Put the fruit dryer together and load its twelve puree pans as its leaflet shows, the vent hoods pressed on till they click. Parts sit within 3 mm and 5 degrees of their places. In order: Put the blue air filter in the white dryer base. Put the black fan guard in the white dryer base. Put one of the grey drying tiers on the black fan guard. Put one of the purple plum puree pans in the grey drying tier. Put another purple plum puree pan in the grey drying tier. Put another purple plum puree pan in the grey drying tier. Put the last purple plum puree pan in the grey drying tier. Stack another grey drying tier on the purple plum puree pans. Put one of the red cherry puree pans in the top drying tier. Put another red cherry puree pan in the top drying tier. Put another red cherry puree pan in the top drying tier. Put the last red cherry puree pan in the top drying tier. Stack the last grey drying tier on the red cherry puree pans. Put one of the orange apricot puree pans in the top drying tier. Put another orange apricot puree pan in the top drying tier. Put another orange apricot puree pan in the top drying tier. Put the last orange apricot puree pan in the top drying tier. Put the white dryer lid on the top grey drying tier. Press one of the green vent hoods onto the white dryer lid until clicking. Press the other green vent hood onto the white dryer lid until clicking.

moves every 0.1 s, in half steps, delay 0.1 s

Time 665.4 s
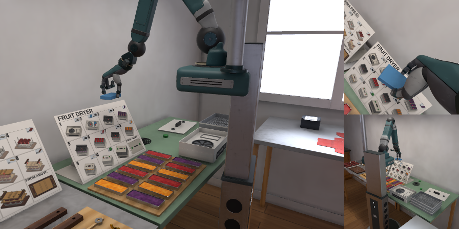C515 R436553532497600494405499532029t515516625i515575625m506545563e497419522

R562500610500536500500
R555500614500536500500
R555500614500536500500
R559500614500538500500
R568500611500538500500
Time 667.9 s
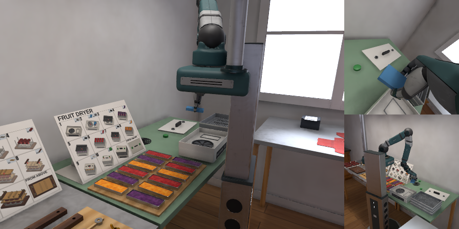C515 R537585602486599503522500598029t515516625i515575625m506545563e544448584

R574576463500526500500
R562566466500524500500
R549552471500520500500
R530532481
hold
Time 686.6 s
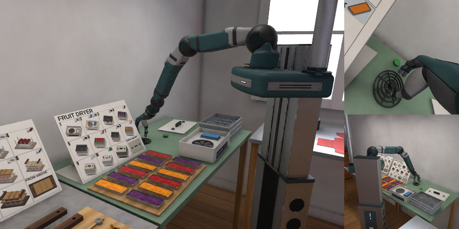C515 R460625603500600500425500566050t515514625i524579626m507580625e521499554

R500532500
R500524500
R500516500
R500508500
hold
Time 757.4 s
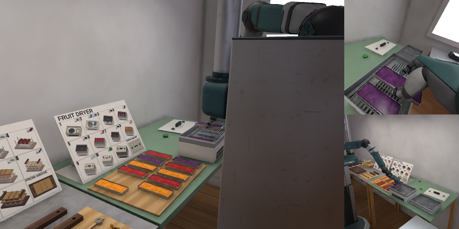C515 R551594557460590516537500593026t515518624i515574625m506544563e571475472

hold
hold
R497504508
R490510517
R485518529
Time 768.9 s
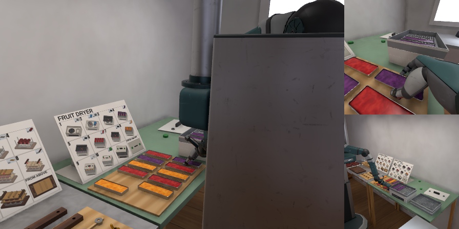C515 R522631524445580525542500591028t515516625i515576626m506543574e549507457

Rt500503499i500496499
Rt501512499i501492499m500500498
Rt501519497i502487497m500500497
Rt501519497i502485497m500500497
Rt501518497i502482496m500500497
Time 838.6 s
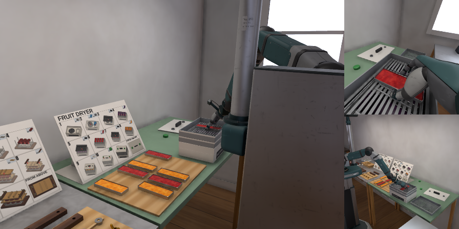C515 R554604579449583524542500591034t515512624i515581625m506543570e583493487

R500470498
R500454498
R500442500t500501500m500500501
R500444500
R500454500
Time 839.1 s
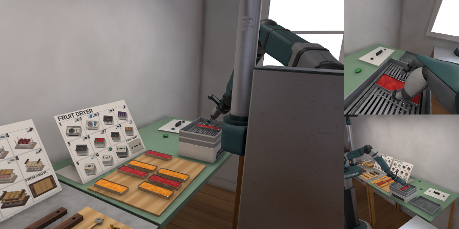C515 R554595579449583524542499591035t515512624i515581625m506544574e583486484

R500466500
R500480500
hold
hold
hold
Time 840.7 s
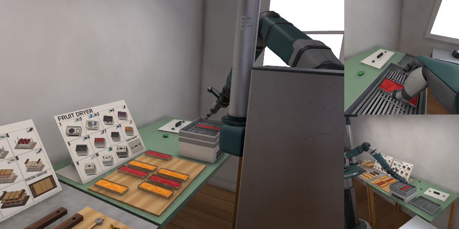C515 R553588576449583524542500591034t515513624i515581625m506544574e582481479

B457500495
B449500494
B443500493
B437500492
B432501491
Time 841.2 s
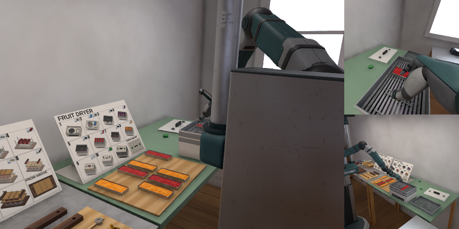C515 R540588558450583525544500590034t515513624i515581625m506544574e569481462

B428501490
B426501491
B425500492
B426500492
B427501491
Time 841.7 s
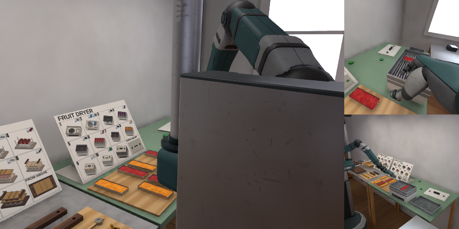C515 R520588531451583527547500588034t515513624i515581625m506544574e547481435

B429501490
B432501491
B438500494
B444500494
R502500502 B450500494
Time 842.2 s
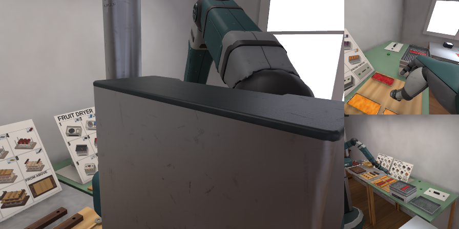C515 R504588509452583528549499587034t515513624i515581625m506544574e525481410

B457500493
B466500495
B475500497
B484500498
hold
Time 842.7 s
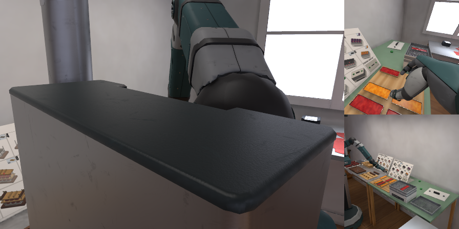C515 R492588495452583529551499586034t515513624i515581625m506544574e512481396

hold
hold
hold
hold
R492508501
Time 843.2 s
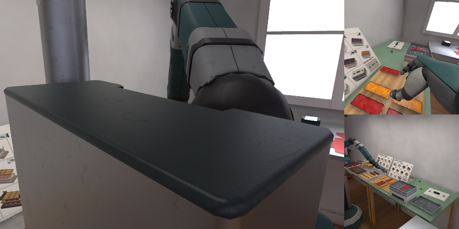C515 R492588494452583529551500586034t515513624i515581625m506544574e511481394

R484520504500498502500
R467538509502496502500
R453550512502494502500
R439566512502494504500
R428576513504492504500
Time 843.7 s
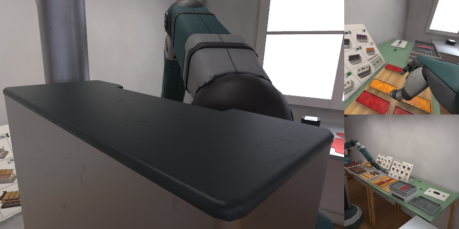C515 R484596496450582528548500588034t515513624i515581625m506544574e508487397

R426580513504492504500
R429576511504492504500
R439562508502494504500
R451550505502496504500
R466534503
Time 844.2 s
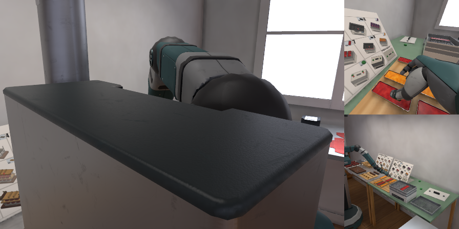C515 R466614499445580526543500590034t515513624i515581625m506544574e500507402

R478522500502498502500
R490510501
R496504500
hold
hold
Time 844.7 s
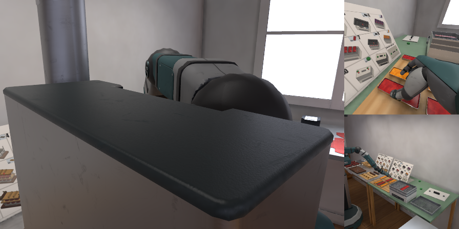C515 R462619499444579525542500591034t515513624i515581625m506544574e497513402

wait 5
R502510500
R502524500
R502536500
R500540500
R500538500
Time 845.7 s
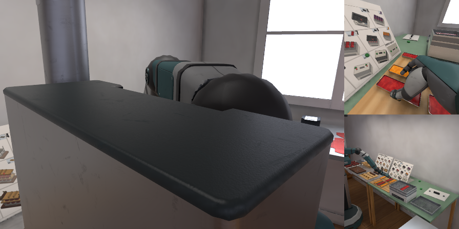C515 R462624499444579525542500591034t515513624i515581625m506544574e497517402

R502534500
R502524500
R502514500500500500500
R500506498
R500502500
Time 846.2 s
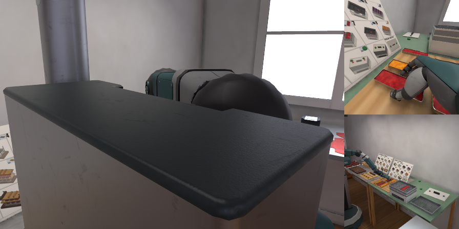C515 R462631499444579525542500591034t515513624i515581625m506544574e497525402

hold
hold
Rt500505500i500495500
hold
Ri500495500
Rt500498500i500495500
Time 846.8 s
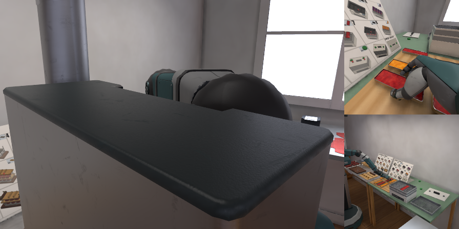C515 R462631499444579525542500591031t515515624i515578626m506544574e497525402

Ri500495500
Rt501506499i501494499m500500499
Rt501514499i501489498m500500497
Rt502519497i502485496
Rt501517497m500500497
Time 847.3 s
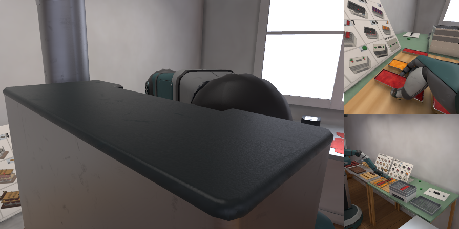C515 R462631499444579525542500591026t515517624i515573625m506544572e497525402

Rt501518497i502482496m500500497
Rm500500497
Rm500500497
hold
R500498498m500500497
R500490498
R500478500m500500497
R500458500
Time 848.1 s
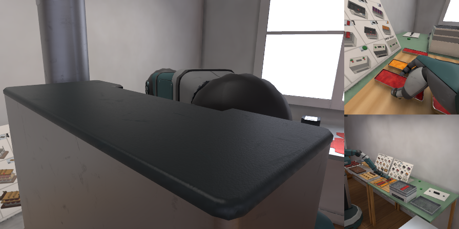C515 R462630499444579525542500591026t515517624i515573625m506544566e497524402

R501442494
R497422490500498498500m500501498
R492410481498496498500
R488400477498496498500
R489400473498496498500
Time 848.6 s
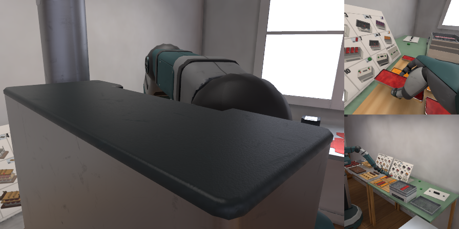C515 R462615497444579525541500591026t515517624i515573625m506545563e497508401

R489408473498494496500
R488416475
R490432479498496498500
R492446483
R493462489498498498500
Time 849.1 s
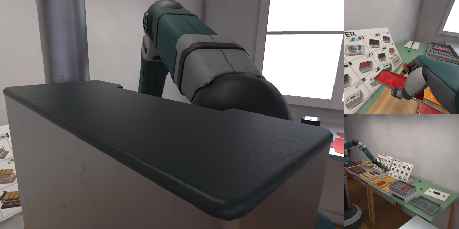C515 R460592491445581522537499593026t515517624i515573625m506545562e497487395

R495474493
R496486496
hold
hold
R500498500500500500500
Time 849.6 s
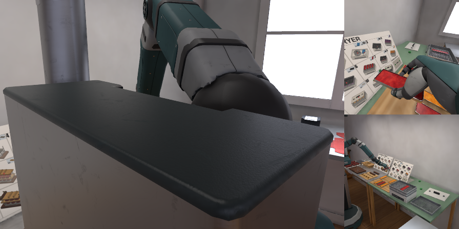C515 R459587489446581521536500593026t515517624i515573625m506545562e497482392

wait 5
B502500500
B508500499
B518500499
Rt503518496i502483496 B528500499
B537500499
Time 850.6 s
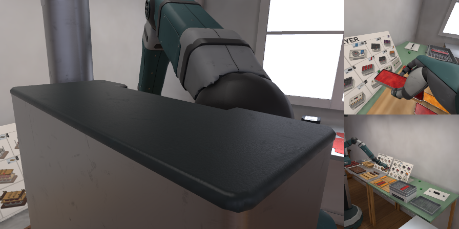C515 R461586491446581521536500593026t515517624i515573625m506545562e500482394

B545500498
B553500497
B559500497
B565500496
B570500496
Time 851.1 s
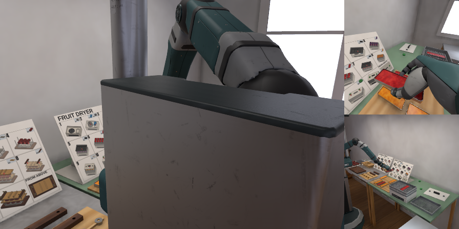C515 R480587508446581522537500593026t516518624i515573625m506545562e517482411

B573500496
B574500496
B574500495
B573500496
B570500496
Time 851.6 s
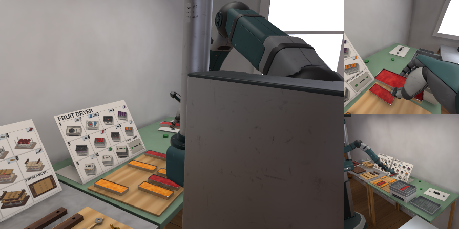C515 R509587534446581522538500592026t516518624i515573625m506545562e545482436

B567500496
B562499496
B555500497
Rt501518497 B548500498
B540500499
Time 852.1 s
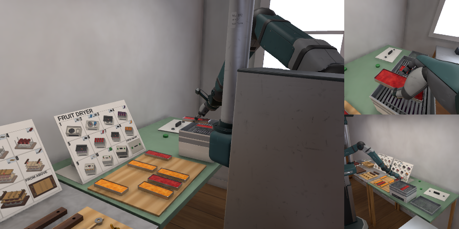C515 R537587557446581523540500592026t516518624i515573625m506545562e571482458

B531500498
B522500499
B512500499
hold
hold
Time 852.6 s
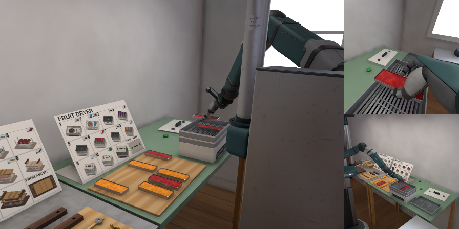C515 R548587567446581523540500592026t515517624i515573625m506545562e582482468

hold
hold
hold
R498504498
R496510496502502502500
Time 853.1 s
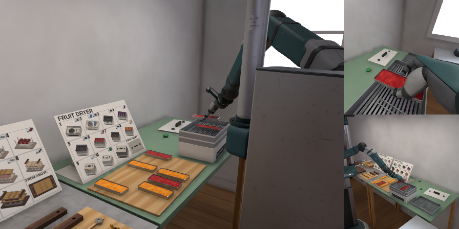C515 R548587567447581523540500592026t515517624i515573625m506545562e582482468

R497518494502502504500
R497524492502502504500
R497520492502502504500
R497514494
hold
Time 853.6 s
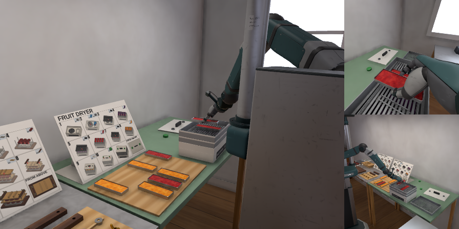C515 R547591566445579525541500591026t515517624i515573625m506545562e581484469

hold
hold
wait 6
R500508498
R500516498498500500500
R500528498
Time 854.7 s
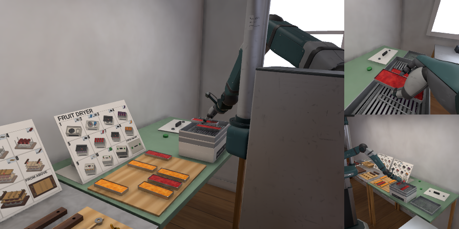C515 R547592565444579525541500591026t515517624i515573625m506545562e581485470

R500534500
R502536498
R502530500
R502526500
R500522498
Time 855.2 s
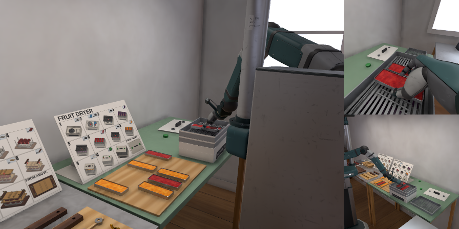C515 R547600565444579524541501591026t515517624i515573625m506545562e581491472

R500516498
R500510500
hold
hold
hold
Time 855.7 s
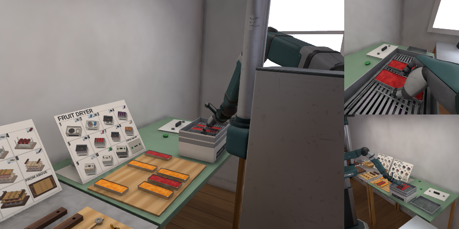C515 R547604565444579525541501591027t515517624i515573625m506545562e580494473

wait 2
Rt500509499i500491499
Rt500499500i500499500
Rt500498500i500502500
Rt500496500i500504500
Rt500495500i500507500m500499503
Rt500496500m500499507
Rt500499500m500499509
Rt500501500i500504500
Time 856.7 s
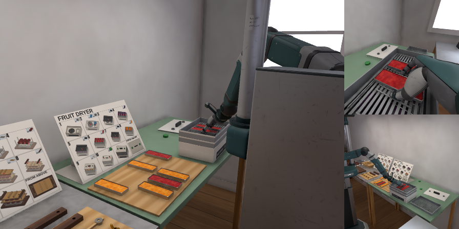C515 R547604565444579525541501591034t515512624i515578626m506544567e580494473

R500496500m500500505
R500486500
R500470500i499504500
R500452500i499502500
R500444498i500499500
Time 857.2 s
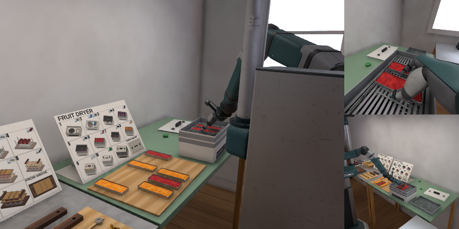C515 R547600565444579525541501591035t515513624i515583626m506543574e580492472

R500444500
R500454500
R500466500
R500480500
hold
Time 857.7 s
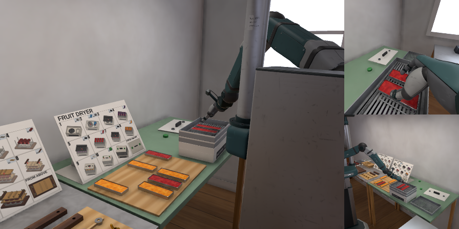C515 R547589565444579525541501591034t515513624i515581626m506543574e582483469

hold
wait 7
B498500500
B493500501
R500498498 B484500502
B475500504
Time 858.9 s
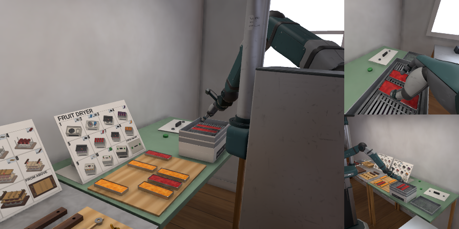C515 R546588565444579524541501591034t515513624i515581626m506543574e581482468

B466500505
B458500506
B451500507
B444499509
B439499510
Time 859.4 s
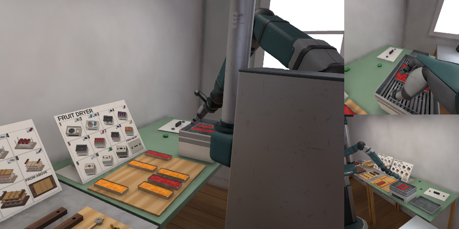C515 R530588552444579524540501592034t515513624i515581626m506543574e566482455

B433499509
B430500508
B426499510
B425499511
B424499511
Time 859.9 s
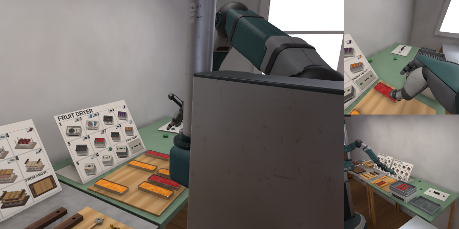C515 R499588527443579522537501593034t515513624i515581626m506543574e539482432

B425499509
B426499510
B429499510
B433499509
B438500508
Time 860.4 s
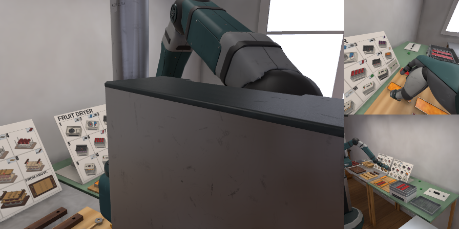C515 R465588497443579519533501594034t515513624i515581626m506543574e509482404

B443500507
B449500508
B456500508
B464500505
B472500504
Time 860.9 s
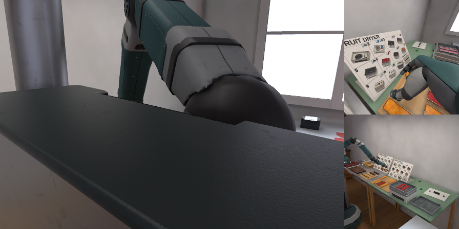C515 R443588476442579518531501595034t515513624i515581626m506543574e488482383

B481500503
B490500502
hold
hold
hold
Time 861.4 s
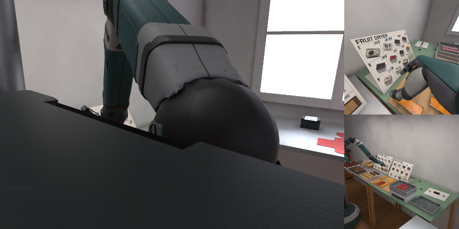C515 R434588467442579517530501596034t515513624i515581626m506543574e481482376

hold
R500500500
R510504503500500498500
R521510508
R537518512498502496500
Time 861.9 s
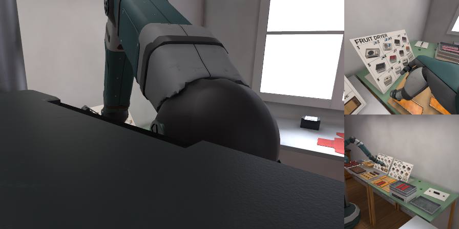C515 R435588468442580517530501596034t515513624i515581626m506543574e481482376

R551524517499504494500
R570532523497504490500
R582538524497504488500
R592544523497504488500
R596544523497506488500
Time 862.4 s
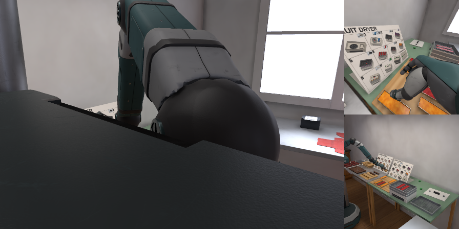C515 R449596473449584517532500595034t515513624i515581626m506543574e487486380

R598546521495506487500
R599546519495504487500
R599546515495504487500
R599546511495504487500
R594542509495504489500
